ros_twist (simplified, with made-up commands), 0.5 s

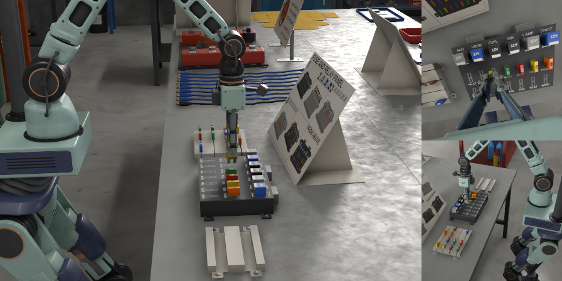R 487 27 905, -1 0 -100, 5 -100 0, 8. Base. Camera 387 -1618 1558, 2 93 -36, 100 -4 -3

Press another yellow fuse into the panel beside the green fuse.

twist: {linear: {x: -0.005, y: -0.008, z: -0.015}, angular: {x: 0.00, y: 0.00, z: -0.08}}
gripper: {position: 0.000}
cmd_vel: {linear: {x: 0.000, y: 0.000}, angular: {z: 0.000}}
